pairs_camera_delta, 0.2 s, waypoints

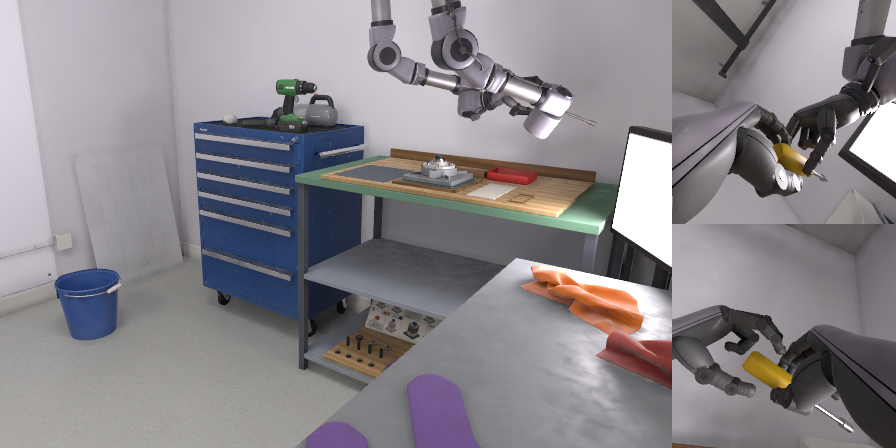R 635 -354 1583, 31 8 95, 44 -90 -6, 22, tips 15 27 124, 22 64 125, 5 64 125, -12 42 56, -28 39 51. L 606 -370 1596, 84 45 -31, -14 73 67, 52, tips 15 -13 125, 23 -80 125, 5 -81 125, -11 -40 66, -27 -38 59. Base. Camera 1243, 1 -96 -29

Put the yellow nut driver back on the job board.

R: position x=+0 y=+0 z=+0 grip=-15 thumb thumb_x=+5 thumb_y=+38 thumb_z=-17 index index_x=-2 index_y=-19 index_z=-7 middle middle_x=+0 middle_y=-19 middle_z=-9 ring ring_x=+0 ring_y=-1 ring_z=+0 little little_x=+0 little_y=-1 little_z=+1 | L: position x=+0 y=+1 z=+2 rotation rx=+0.1 ry=+0.0 rz=-0.1 grip=-7 thumb thumb_x=+0 thumb_y=-5 thumb_z=-1 index index_x=+0 index_y=+4 index_z=+0 middle middle_x=+0 middle_y=+5 middle_z=+0 ring ring_x=+0 ring_y=+0 ring_z=-1 little little_x=+0 little_y=+0 little_z=+0 | base forward=+0 left=+0 turn_left=+0.0
